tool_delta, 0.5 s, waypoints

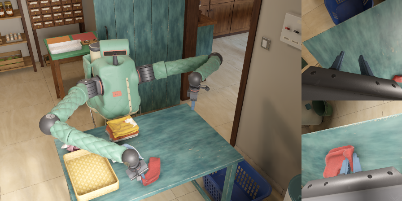R -55 1262 1166, 28 95 15, -83 32 -46, 9. L 277 1121 1688, 0 100 0, -20 0 -98, 44. Base. Camera 1282, 0 54 84, 100 1 0

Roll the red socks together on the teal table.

R500490492471499498499 L500500500 B500500500
